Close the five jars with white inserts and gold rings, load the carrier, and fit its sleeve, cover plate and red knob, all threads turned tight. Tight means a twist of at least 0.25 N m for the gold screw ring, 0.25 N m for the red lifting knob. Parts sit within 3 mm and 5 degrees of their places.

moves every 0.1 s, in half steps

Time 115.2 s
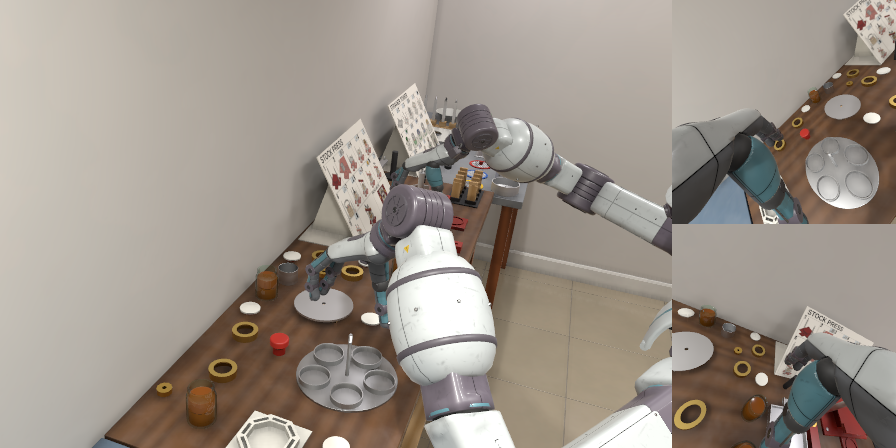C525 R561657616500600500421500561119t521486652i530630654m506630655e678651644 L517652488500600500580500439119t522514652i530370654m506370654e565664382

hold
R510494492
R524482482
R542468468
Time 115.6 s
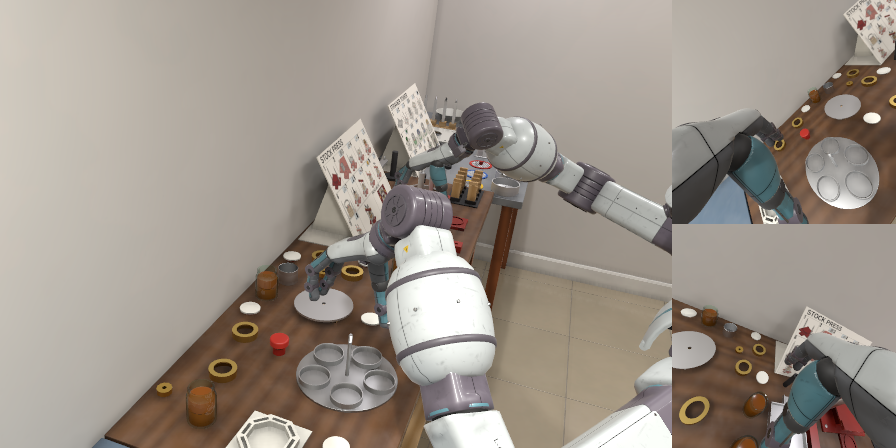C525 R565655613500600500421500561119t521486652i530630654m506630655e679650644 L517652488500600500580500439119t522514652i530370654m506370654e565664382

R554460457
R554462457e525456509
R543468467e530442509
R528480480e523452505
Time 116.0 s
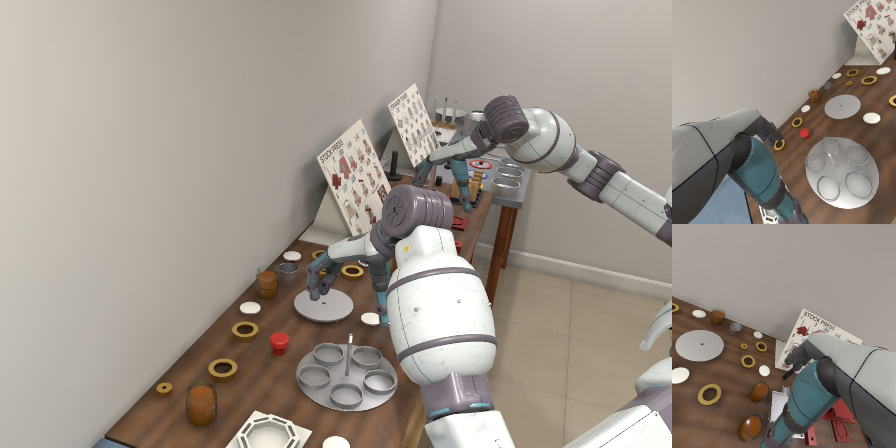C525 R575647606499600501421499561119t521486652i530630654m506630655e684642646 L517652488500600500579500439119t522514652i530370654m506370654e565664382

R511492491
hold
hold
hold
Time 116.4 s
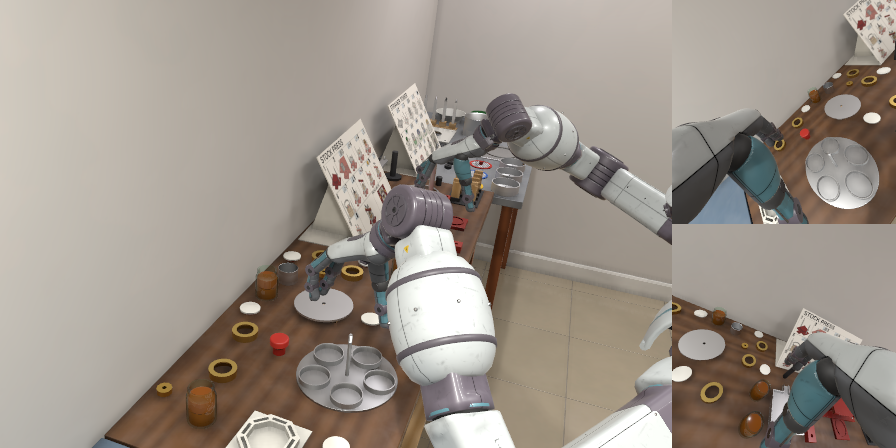C525 R575647605500600500421500561119t521486652i530630654m506630655e686640646 L517652488500600500580500439119t522514652i530370654m506370654e565664382

R500496500 L502496499
R502488499e502486499 L502488499e498498505
R502478499e503476496 L500480500e499492507
R502468499e504466495 L500470500e499482507
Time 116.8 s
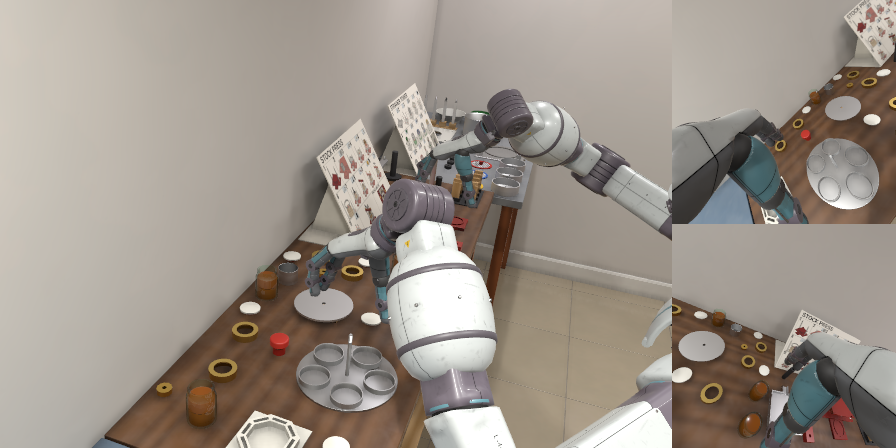C525 R575644605500600500421500561119t521486652i530630654m506630655e686637646 L517649488500600500580500439119t522514652i530370654m506370654e565663383

R502464499e506460494 L502464499e500472504
R500456500e506454494 L502456499e499468507
R500448500e505448493 L500448500e497464511
R500448500e503448494 L500448500e496466514
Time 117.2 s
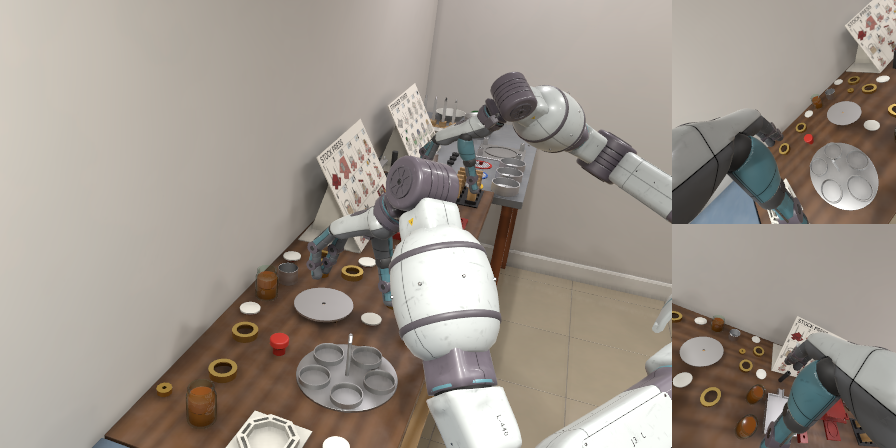C525 R576634605500600500421500561119t521486652i530630654m506630655e687628645 L517639488500600500580500439119t522514652i530370654m506370654e564656385

R500452500e503452494 L500450500501500502500e497466511
R500460500e504460495 L500462500e500468504
R500470500e504468495 L500470500e502472503
R500462500e504462495 L500464500e501468506
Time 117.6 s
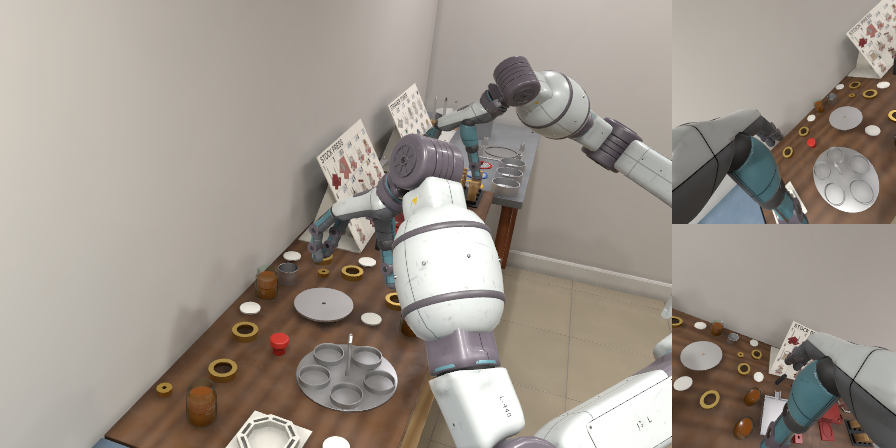C525 R576626605500600500421500561119t521486652i530630654m506630655e688619644 L517632487499600501580501439119t522514652i530370654m506370654e564650387

R500454500501500502500e504454495 L500454500e499462507
R500460500e504456495 L500460500e500462504
R500464500e504462495 L500464500e500466504
R500462500e503460496 L498462501e500466504
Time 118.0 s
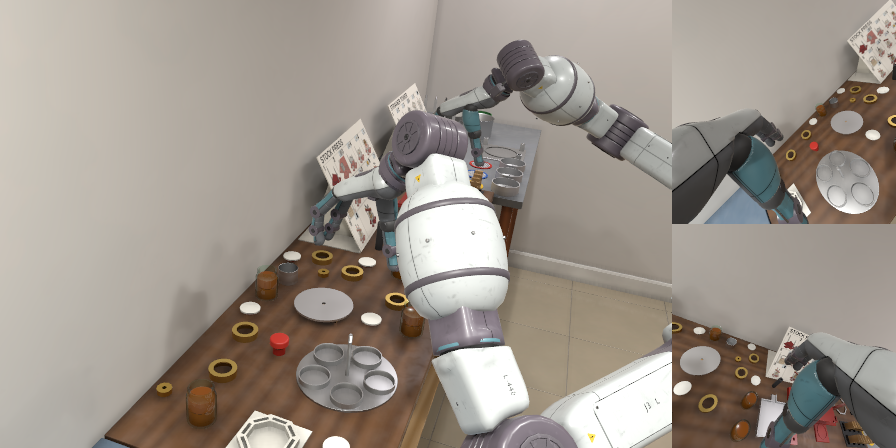C525 R576617605499600500421499561119t521486652i530630654m506630655e689610643 L517622488499600501580501439119t522514652i530370654m506370654e564642388

R500460500e504458495 L498460501e500464504
R500460500e504458495 L500460500e500464504
R500462500e503460496 L502462499e502466503
R500458500e504456495 L502458499e502462503
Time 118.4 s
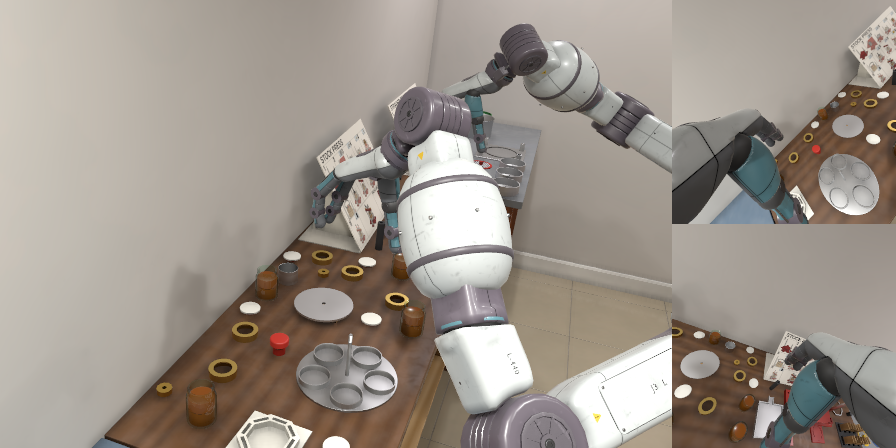C525 R576608605499600500421499561119t521486652i530630654m506630655e689601642 L517613487499600501579501439119t522514652i530370654m506370654e564635389

R500458500e506454494 L500458500e504460503
R500456500e506450494 L500456500e504456503
R500450500e506446494 L500450500e502454503
R502450499e508448493 L500452500e503454501
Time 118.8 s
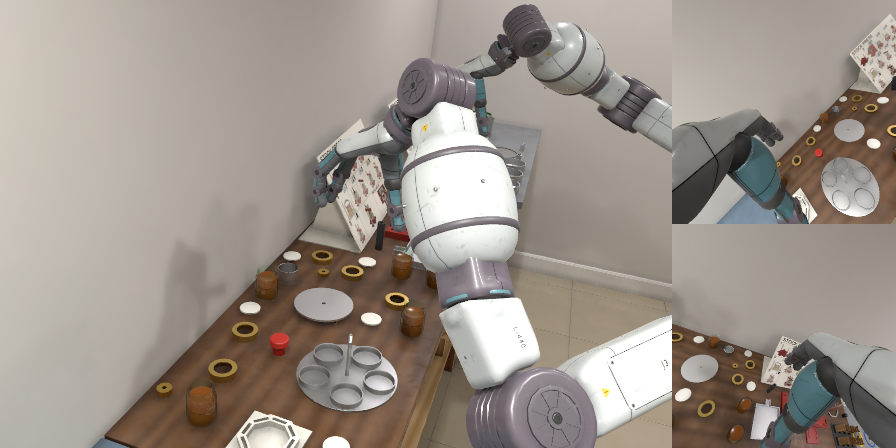C525 R576598605499600500421499561119t521486652i530630654m506630655e690591640 L517603488499600501580501439119t522514652i530370654m506370654e564626389

R502456499e508452493 L502456499e504458503
R500454500e508450493 L502454499e505456502
R500448500e509444491 L500450500e505452502
R500452500e511444491 L500452500e506452499
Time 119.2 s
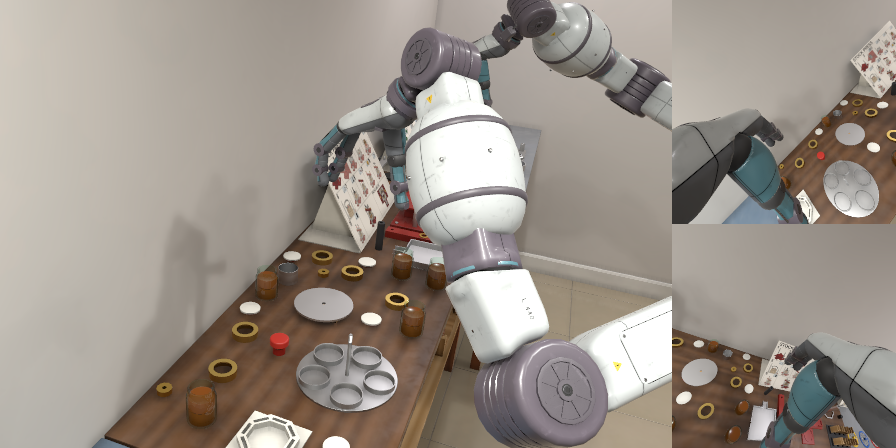C525 R576588604499600500420499561119t521486652i530630654m506630655e692580639 L517594487499600501580501439119t522514652i530370654m506370654e565616390

R500458500e511448491 L500456500e506456499
R500460500e511452491 L500460500e509460500
R500460500e512450489 L500460500e511458499
R501460502e516446487 L500460500e512454498
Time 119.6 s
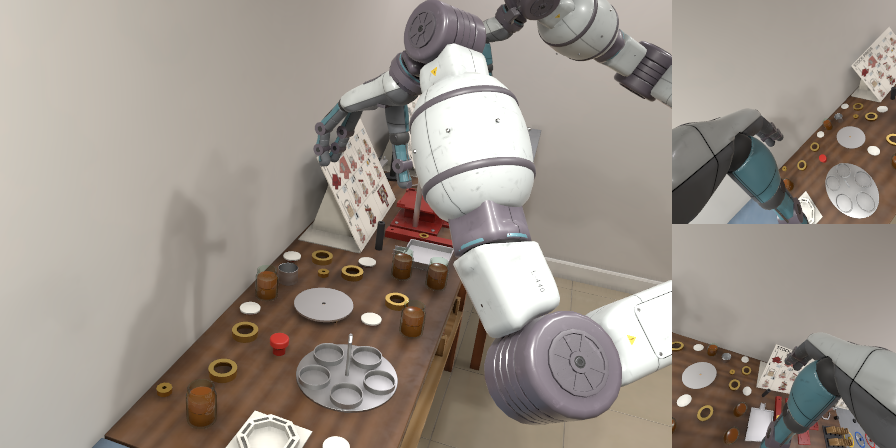C525 R576581604499600500420499561119t521486652i530630654m506630655e694569637 L517586487499600501579501439119t522514652i530370654m506370654e567607390

R501470502e516450487 L500470500e515456494
R498482501e514460488 L499482503e513468495
R497494502e509478491 L497492502e509482500
R497506504499500498500 L497502502499500498500e503498505
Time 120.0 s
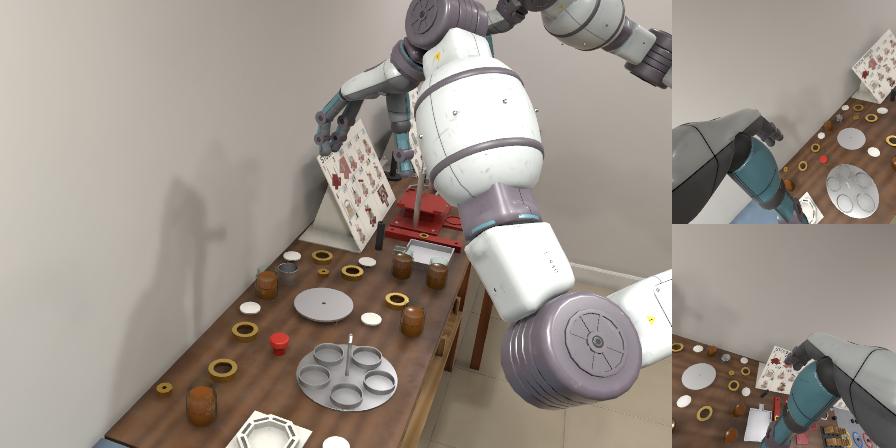C525 R576577605500600500421499561119t521486652i530630654m506630655e697561634 L517582488499600501580501439119t522514652i530370654m506370654e570600389

R497504502 L497504502
R498500501
hold
hold
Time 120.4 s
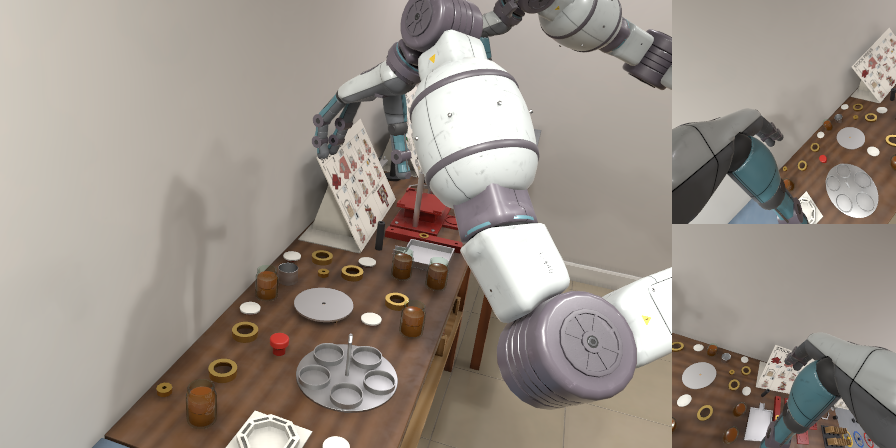C525 R575578605500600500420500561119t521486652i530630654m506630655e697561634 L517583488500600500580500439119t522514652i530370654m506370654e569601390

hold
B505498500
B515495500
B528491500
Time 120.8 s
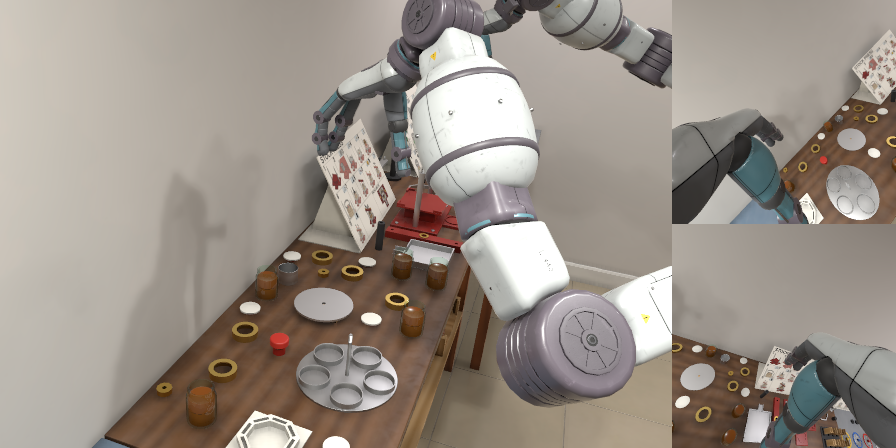C525 R575576606500600501420499561119t521486652i530630654m506630655e695561636 L517582489500600501580501439119t522514652i530370654m506370654e568601392

B540487500
B550483500
B558480500
B562479500
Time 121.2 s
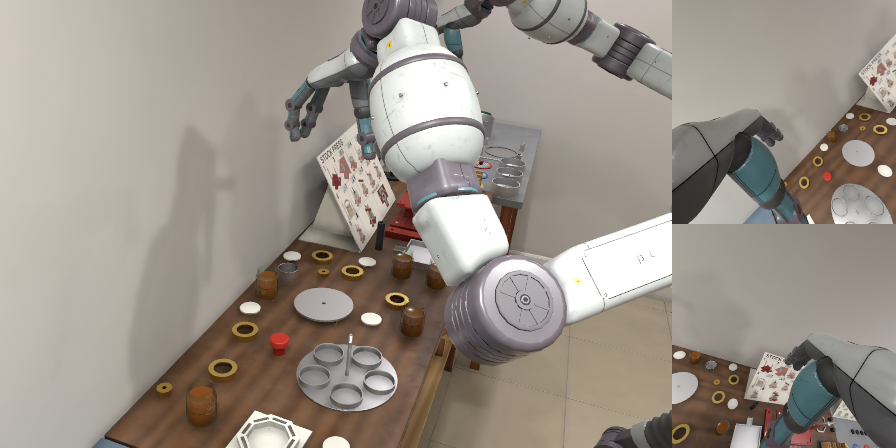C525 R563578624500600500421500561119t521486652i530630654m506630655e684561653 L504582507500600500580500439119t522514652i530370654m506370654e557601409

B563479500
B560479500
B556481500
B549483500
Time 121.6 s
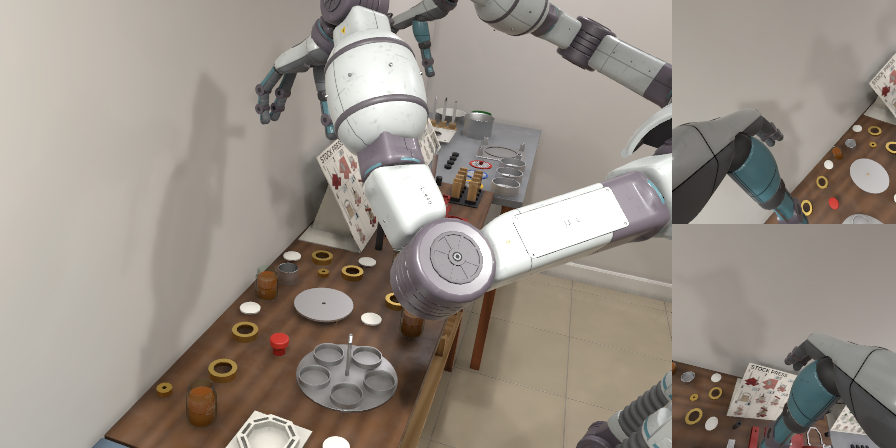C525 R547578647500600500420500561119t521486652i530630654m506630655e669561675 L489583530500600500580500439119t522514652i530370654m506370654e542601431

B540487500
B528490500
B515495500
B504498505
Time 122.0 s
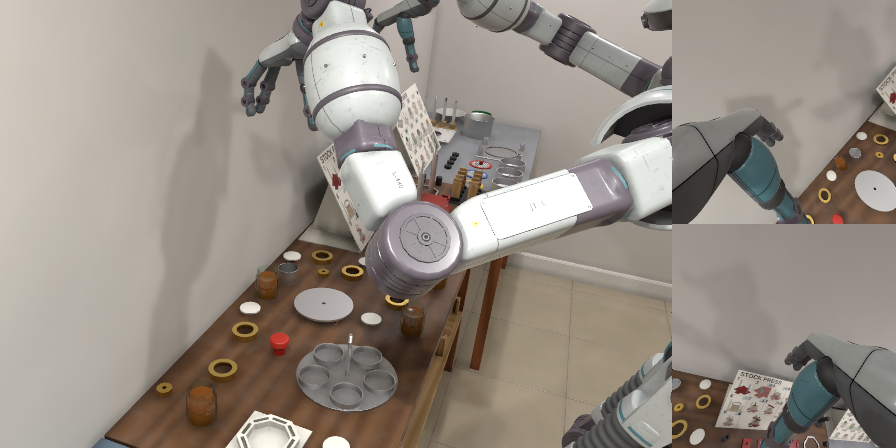C525 R539578659500600499420501561119t521486652i530630654m506630655e661561687 L481583542500600500580500439119t522514652i530370654m506370654e534601443

B499500517
B499501535
B500500552
B501500563
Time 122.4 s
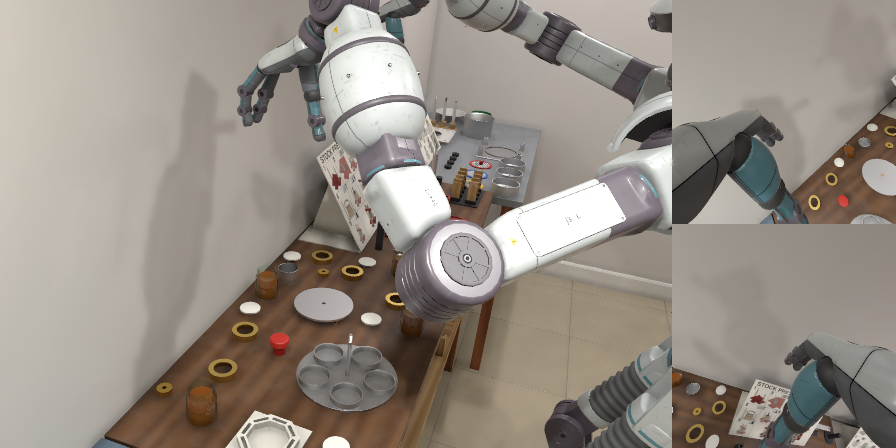C525 R527577641500600500414500551119t521486652i530630654m506630655e648561684 L482582518500600500586500449119t522514652i530370654m506370654e542601430

B501500567
B501500563
B500500554
B500500540
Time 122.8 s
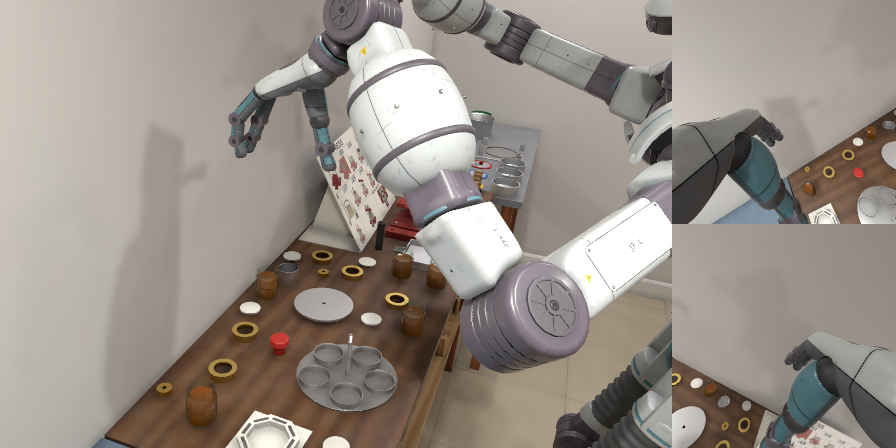C525 R509577612500600500407500536119t521486652i530630654m506630655e620561676 L486582483500600501593501464119t522514652i530370654m506370654e562601406

B500500522
hold
hold
hold
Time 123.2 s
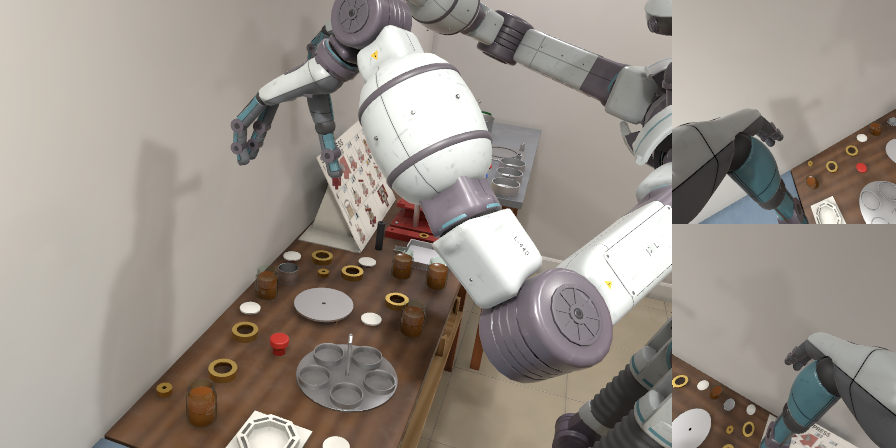C525 R507577609500600500406500534119t521486652i530630654m506630655e614561673 L487582480500600500594500466119t522514652i530370654m506370654e567601402

hold
hold
hold
hold
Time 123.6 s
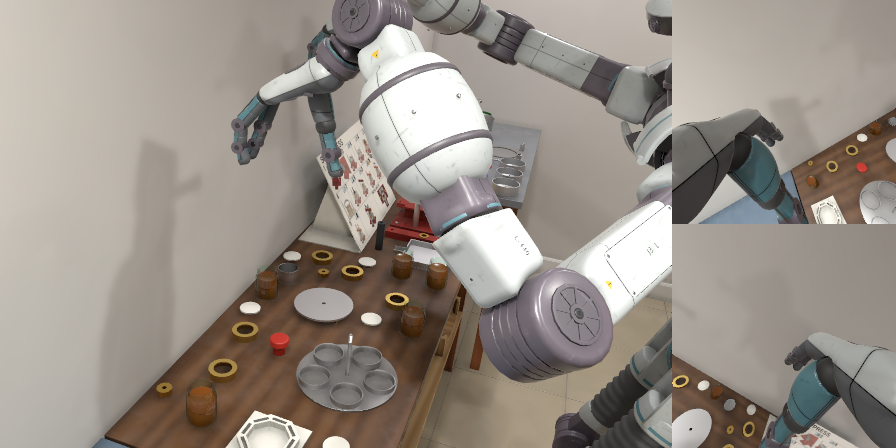C525 R508577608500600500406500534119t521486652i530630654m506630655e614561673 L487582479500600500594500466119t522514652i530370654m506370654e567601402

hold
hold
hold
hold
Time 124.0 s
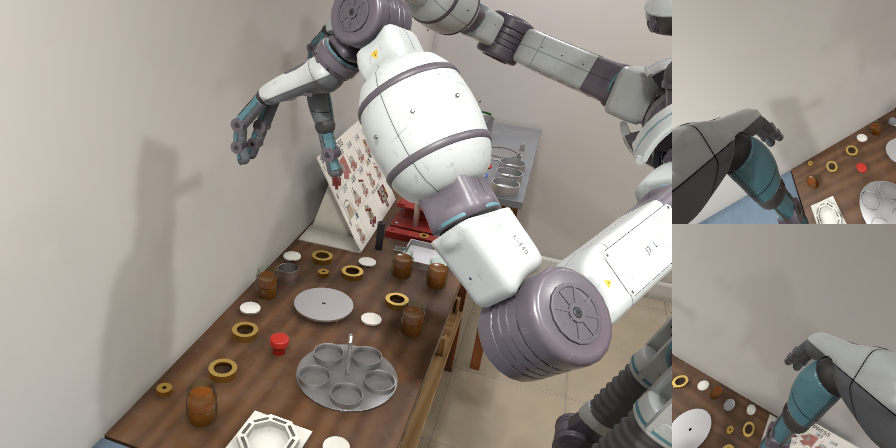C525 R507577609500600500406500534119t521486652i530630654m506630655e614561673 L487582479500600500594500466119t522514652i530370654m506370654e567601402

Li499500500m500510500
Li496500500m500536493
Li493500499m501564468
Li493500499m502560447
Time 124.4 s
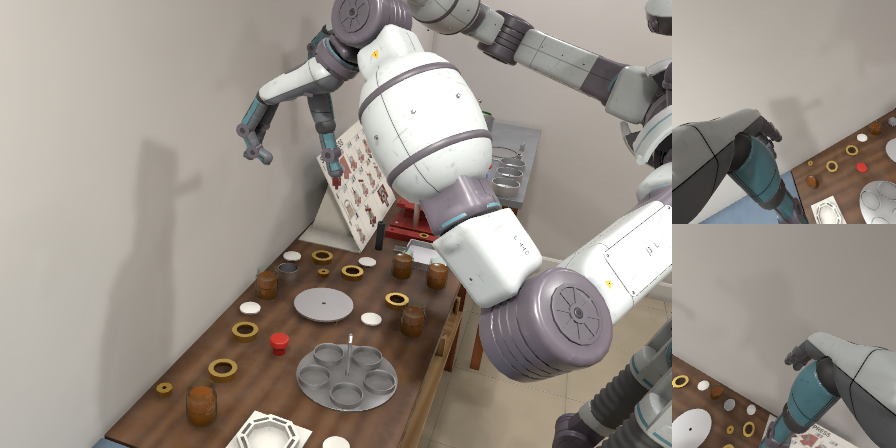C525 R507577609500600500406500534119t521486652i530630654m506630655e614561673 L487582479500600500594500466104t522514652i526371653m506408646e567601402

Lm503537448
R500500500
hold
Lm500501497
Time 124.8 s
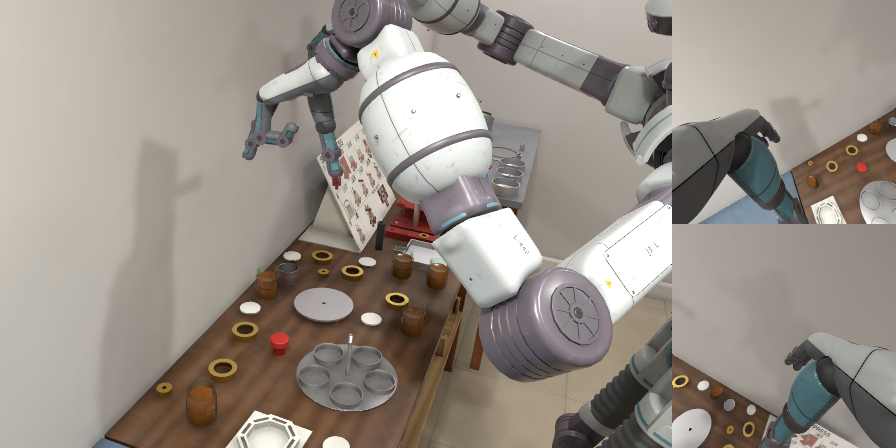C525 R507577609500600500406500534119t521486652i530630654m506630655e614561673 L487582479500600500594500466085t522514652i522371653m508445594e567601402

hold
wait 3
R516510521 L507530496500506500500t500497501i500510502
R533524543 L515562490500512500500t500494501i500513502
R550534566 L522592486500518500500t500491501i500515501
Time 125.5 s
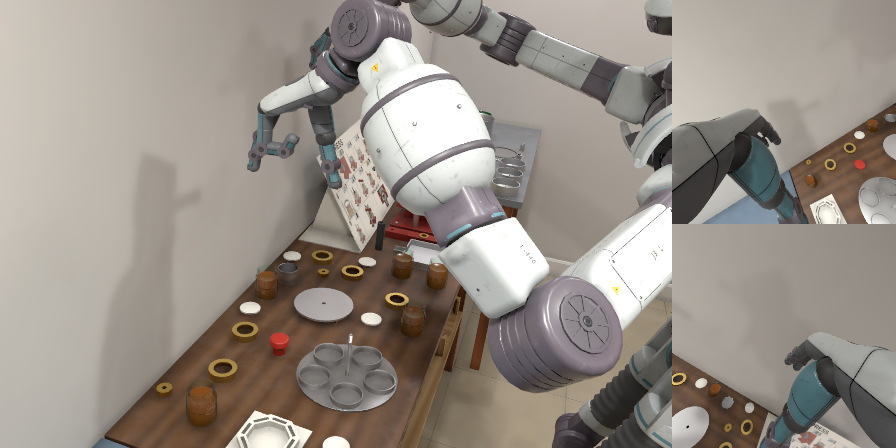C525 R509579611500600500406500534119t521486652i530630654m506630655e618563677 L488586479500600500593500464081t522513652i522376654m508445593e571603398

R560536576 L525598484500520500500t500490500i500512500
R564540583 L527610483500522500500t500490500i500511500e586482425
R565544585 L527614483500524500500t500490500i500510497e591454420
R566546587 L528618480502524499500t499489500i500511491e587436427
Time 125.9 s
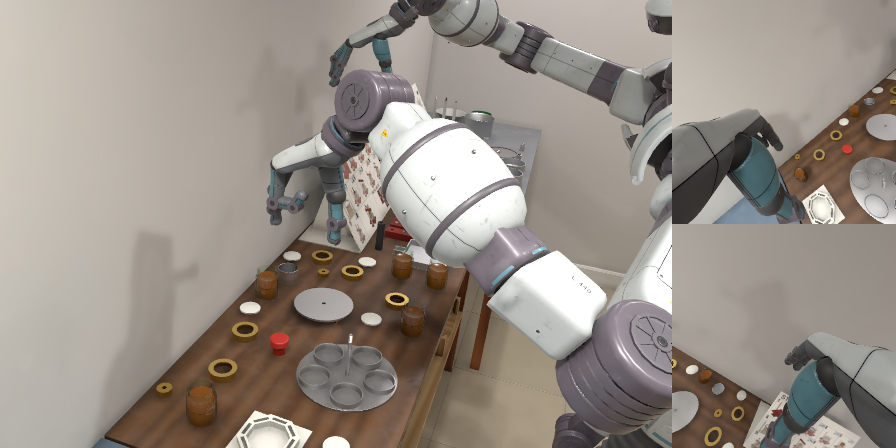C525 R523588630499600500406499534119t521486652i530630654m506630655e636569688 L494611475499600499586500448058t522499653i522394654m508445593e588600384

R568550590 L530626479502526499500t500489500i500506494
R568548595 L529628477502526499500t500490495i501504492
R569548596 L530628479502526499500t502489488i501502495
R571550595 L530630479502526499500t501487496i501509497m500500498
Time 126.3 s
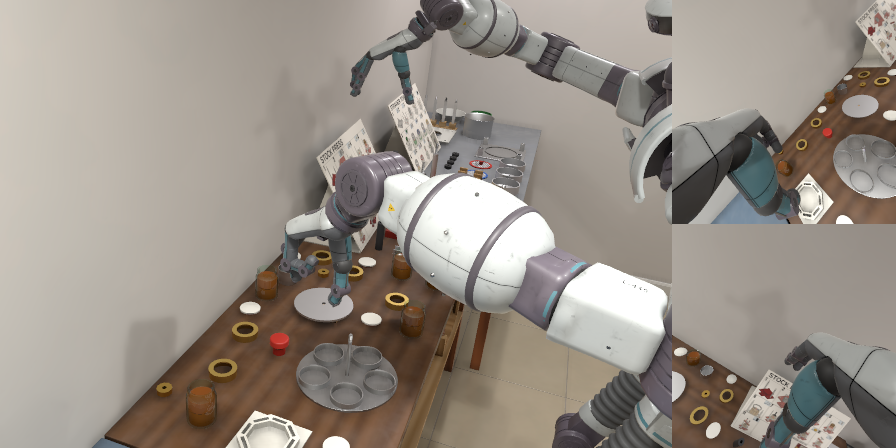C525 R535597647499600500406499534119t521486652i530630654m506630655e658576697 L499634471500600500576500435042t522486651i522402645m508445593e601588374

R570548594 L530630479500526500500t499504504i500500499m500500499
R570548594 L529630477500526500500t499504502
R570550594 L529630477500526500500t500501492m500500501
R570550594 L527628478502524499500t501483494i502512497m500500499
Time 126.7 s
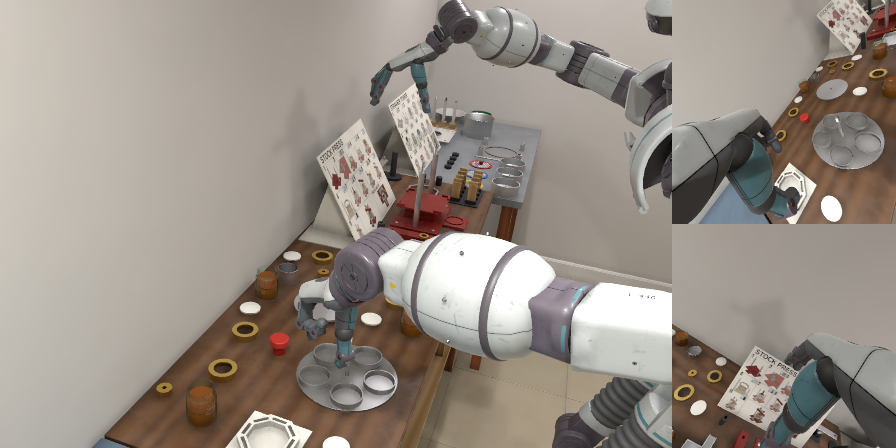C525 R551608669500600500406500533119t521486652i530630654m506630655e682580701 L507664466500600500560500420038t522483647i523403643m508446592e604585373

R570548594 L528628480500524500500t500499496i500500499m500500501
R571548595 L530628479500526500500t500502497i500497500
R571548595 L531628481500526500500m500500501
R568548595 L525610484500520500500
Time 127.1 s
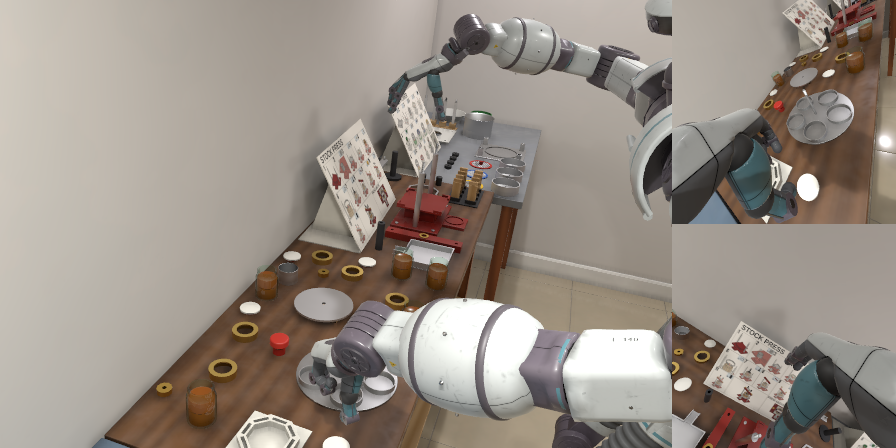C525 R566618689500600500406500533119t521486652i530630654m506630655e704580700 L513691462500600501545501411035t523480642i523404642m508446593e605595373

R567548593 L517582489499514498500
R561542581 L508550493498508501500
R549534564 L503528496498504501500
R529520541 L502512499
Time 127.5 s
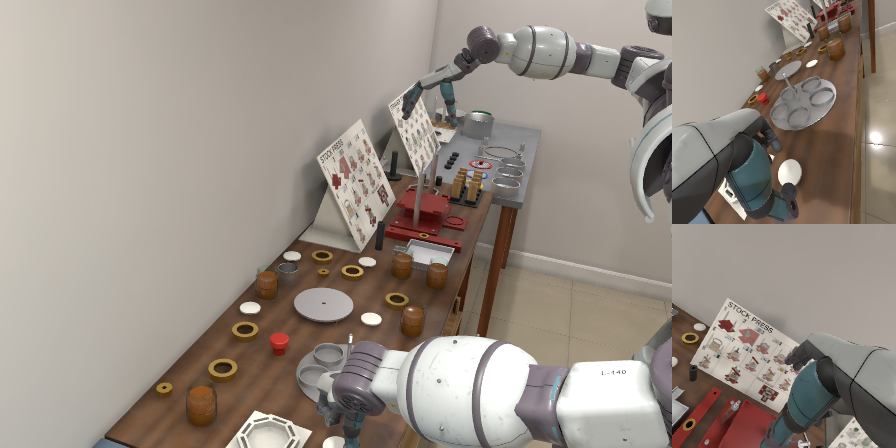C525 R577626705500600500406500533119t521486652i530630654m506630655e718579698 L515703461500600500539500408036t523481641i523403642m508446593e605603375

R512510518 L500504500
hold
hold
hold
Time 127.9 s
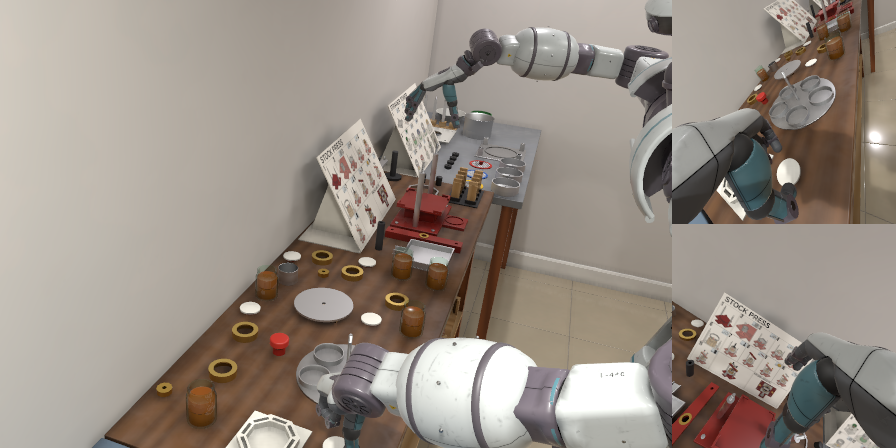C525 R580628708500600500406500533119t521486652i530630654m506630655e720578697 L515704461500600500538500408036t523481641i523403642m508446593e605603375

hold
hold
L499502498
L497506495
L497510495e497500502
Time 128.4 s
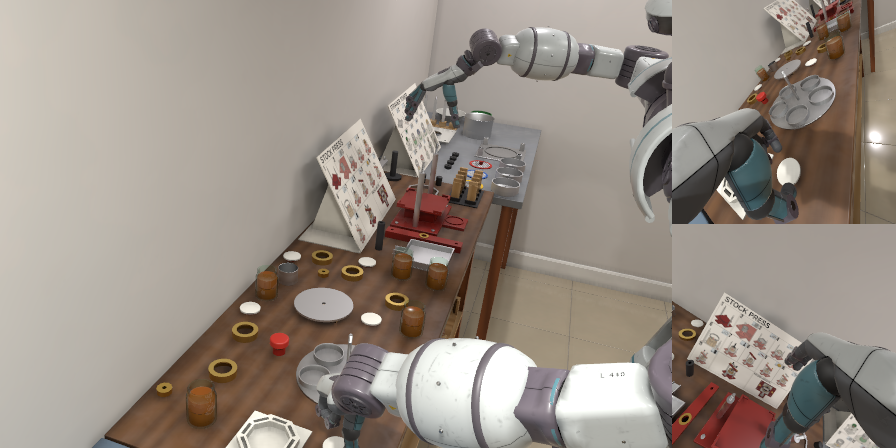C525 R580628708500600500406500533119t521486652i530630654m506630655e720578697 L515704460500600500538500408036t523481641i523403642m508446593e605603375

L498510497
L499510498
L500512500
L500512500
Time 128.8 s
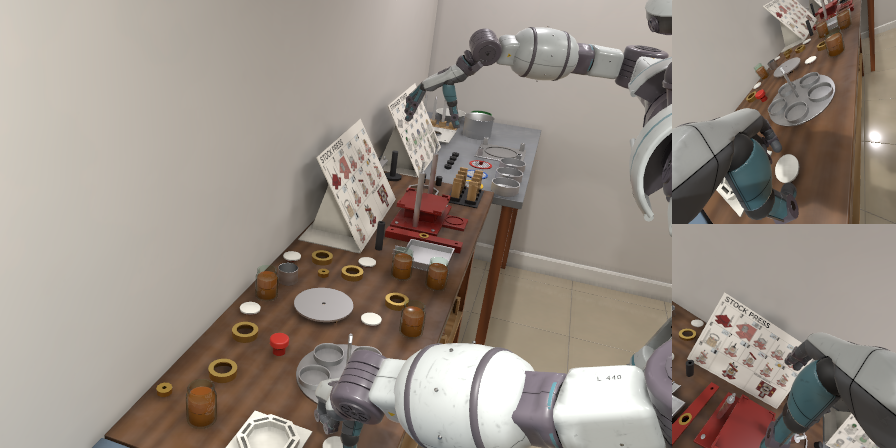C525 R580628708500600500406500533119t521486652i530630654m506630655e720578697 L515707460500600500539500408036t523481641i523403642m508446593e605604375

L500512500
L500512500
L500512500
L500512500
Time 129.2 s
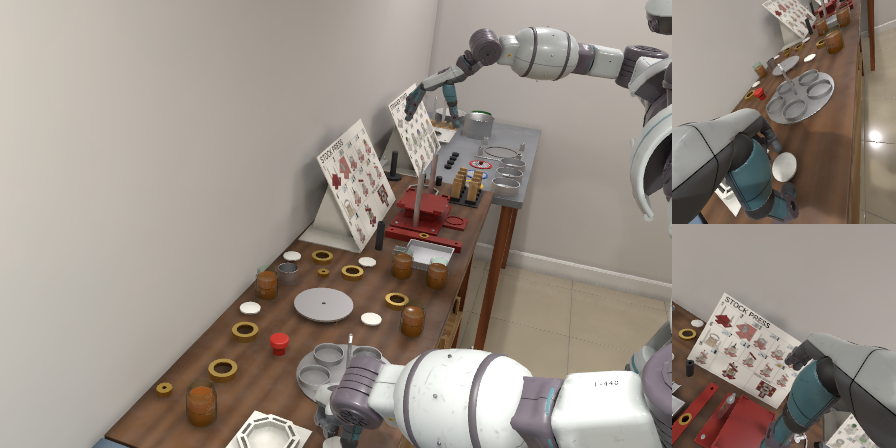C525 R580628708500600500406500533119t521486652i530630654m506630655e720578697 L515709460500600500538500408036t523481641i523403642m508446593e605606376

L500512500
L500512500
L500512500
L500500500
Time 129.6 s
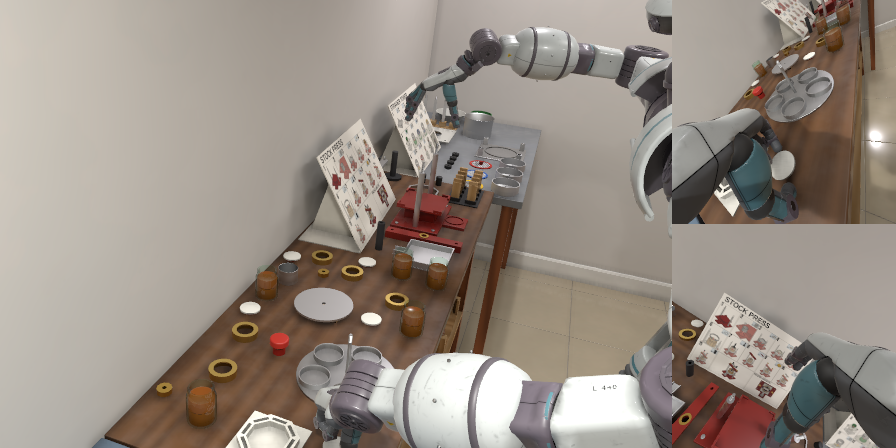C525 R580628708500600500406500533119t521486652i530630654m506630655e720578697 L515711460500600500539500408036t523481641i523403642m508446593e605608376

hold
hold
hold
hold
Li499500500
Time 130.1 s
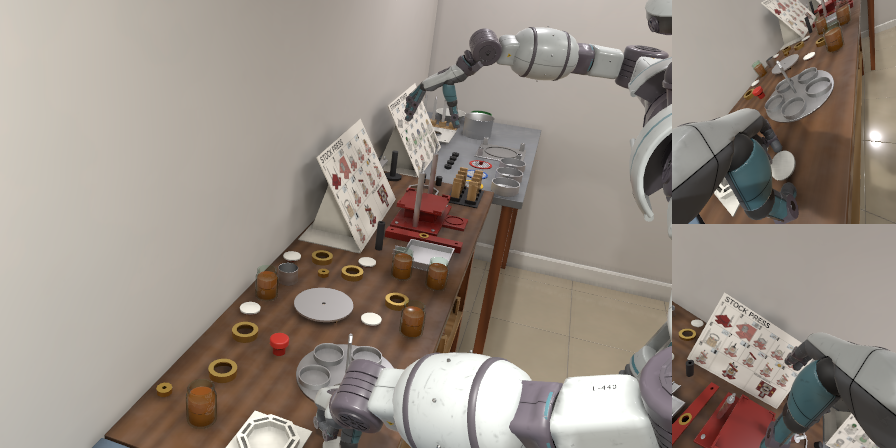C525 R580628708500600500406500533119t521486652i530630654m506630655e720578697 L515711460500600500538500408036t523481641i523403642m508446593e605608376

Lt501498497i500502497
L500502500t501494493i501505493
L500504500t501491493i502508493
L502504499t501490495i502510496
Lt500501501i500499500
